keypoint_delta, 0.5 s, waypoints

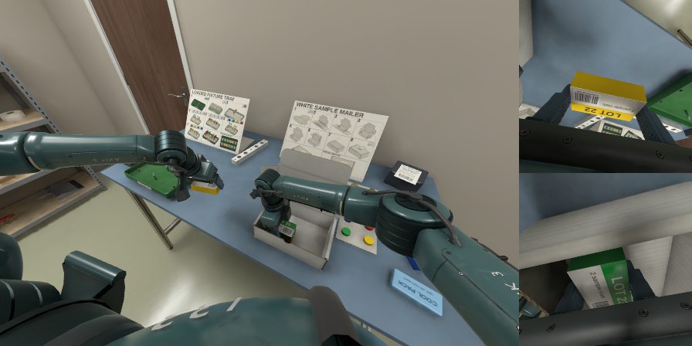R 74 532 324, 23 96 -13, 47 0 88, 51. L -171 391 411, 11 90 42, -97 0 24, 86. Base. Head 18 40. Camera 555, 0 65 76, 100 0 0

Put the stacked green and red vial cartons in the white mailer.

R500500500493500487507500514 L500500500509500498490500503 B500500500
